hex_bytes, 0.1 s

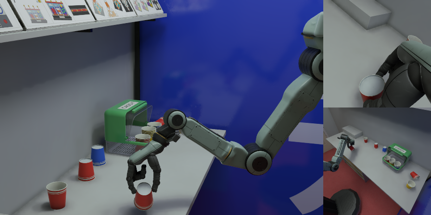R -58 635 1298, 6 97 -25, -99 3 -12, 32, tips 19 20 149, 20 89 150, 8 53 82, -13 50 73. Base. Camera 742, 0 26 97, 100 -1 0

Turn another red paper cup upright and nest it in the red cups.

7207BA800800642831BDE8008008008008008007FF801812800800800800800800
